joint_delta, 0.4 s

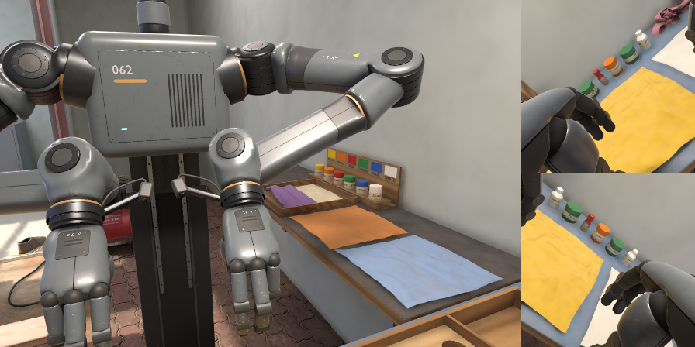R joints 19 54 -58 136 4 -81 74, 450 -108 931, 7 -1 -100, 100 3 7, 50, tips 17 14 124, 27 80 125, 6 80 124, -13 40 67. L joints 70 62 -103 136 15 -73 109, 461 72 934, 8 -1 -100, -100 4 -8, 50, tips 17 -14 124, 27 -80 125, 6 -81 124, -13 -40 67. Torso joints 711. Base. Camera 825 -21 1218, -92 30 -25, 31 95 -1

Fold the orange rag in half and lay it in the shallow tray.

R500499499500499499500500t500500500i500500500m500499500r500500500 L500501500501499500500501t500500500i500501500m500500500r500500499 B499500529
